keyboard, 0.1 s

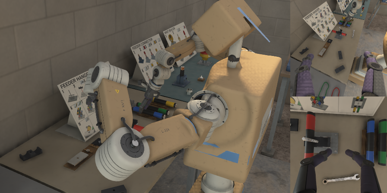R 20 777 1502, -34 92 18, 47 0 88, 34, tips 0 -25 145, 0 25 146. L -96 491 982, 6 63 77, 100 -2 -6, 126, tips 0 75 146, 0 -74 147. Base. Camera 894, 2 43 90, 100 -4 0

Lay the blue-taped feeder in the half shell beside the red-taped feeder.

R> d9 f4 w20
